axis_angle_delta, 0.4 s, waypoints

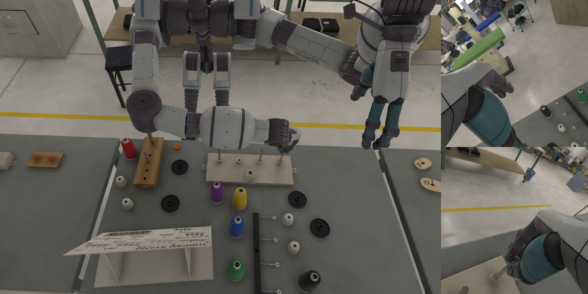R 500 371 895, -1 -1 -100, -64 77 0, 0, tips 22 50 153, 34 69 154, 9 67 154. L 740 443 1369, 0 0 -100, -100 0 0, 119, tips 21 14 152, 30 -130 154, 6 -130 154. Base. Camera 1183 134 1850, -58 -2 -81, -5 100 0

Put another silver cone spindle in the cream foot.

right position: 0.1 -0.2 -0.9; rotation: -0.04 0.87 -0.50 0.2; thumb: 0.0 0.3 -0.1; index: -0.1 -0.2 0.0; middle: 0.0 -0.2 0.0
left position: -0.1 0.0 0.0; rotation: 0.54 -0.84 0.07 0.2
base: 0.1 0.0 0.0
